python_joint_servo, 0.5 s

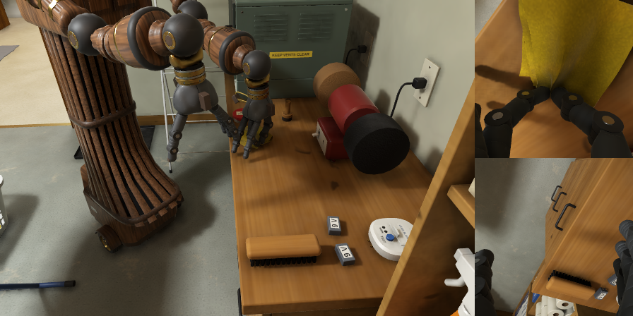R joints 60 -3 46 0 -101 -73, 752 -198 171, 8 3 -100, 25 97 5, 126, tips 0 -76 145, 23 74 146, 0 73 147, -23 75 147. L joints 52 -15 33 -12 -84 -81, 706 73 23, 5 3 -100, 6 100 4, 0, tips 0 6 145, 23 -88 140, 0 -11 148, -23 -87 141. Torso joints 784. Camera 1242 -628 600, -54 60 -59, 75 66 -1
right.servo_j([1.043, -0.052, 0.798, -0.002, -1.754, -1.272])
right.gripper.move(0.126)
right.move_thumb(0.000, -0.076, 0.145)
right.move_index(0.023, 0.074, 0.146)
right.move_middle(0.000, 0.073, 0.147)
right.move_ring(-0.023, 0.075, 0.147)
left.servo_j([0.912, -0.261, 0.576, -0.204, -1.459, -1.411])
left.gripper.move(0.000)
left.move_thumb(0.000, 0.006, 0.145)
left.move_index(0.023, -0.088, 0.140)
left.move_middle(0.000, -0.011, 0.148)
left.move_ring(-0.023, -0.087, 0.141)
torso.move(0.784)

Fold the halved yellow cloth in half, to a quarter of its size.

right.servo_j([1.044, -0.052, 0.794, -0.002, -1.752, -1.272])
right.move_thumb(0.000, -0.075, 0.145)
right.move_middle(0.000, 0.074, 0.147)
right.move_ring(-0.023, 0.074, 0.146)
left.servo_j([0.846, -0.270, 0.761, -0.223, -1.577, -1.440])
left.move_thumb(0.000, -0.003, 0.141)
left.move_index(0.023, -0.087, 0.141)
left.move_middle(0.000, 0.006, 0.141)
left.move_ring(-0.023, -0.078, 0.145)
